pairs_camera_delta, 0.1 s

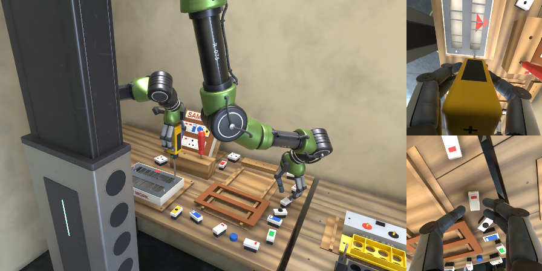R 304 204 1061, -4 91 41, 65 34 -68, 31, tips 0 -24 145, 12 23 146, -12 23 146. L -102 30 1054, -3 91 41, 50 -35 80, 35, tips 0 25 144, 12 -27 146, -12 -27 146. Base. Camera 676, 3 -91 -41

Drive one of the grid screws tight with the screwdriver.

R: position x=+0 y=+0 z=+0 grip=+1 thumb thumb_x=+0 thumb_y=+0 thumb_z=+0 index index_x=+0 index_y=+0 index_z=+0 middle middle_x=+0 middle_y=+0 middle_z=+0 | L: position x=+0 y=+1 z=+1 rotation rx=-0.3 ry=-0.2 rz=+0.4 grip=-15 thumb thumb_x=+0 thumb_y=-34 thumb_z=-17 index index_x=+0 index_y=+32 index_z=-13 middle middle_x=+0 middle_y=+31 middle_z=-13 | base forward=+0 left=+0 turn_left=+0.0
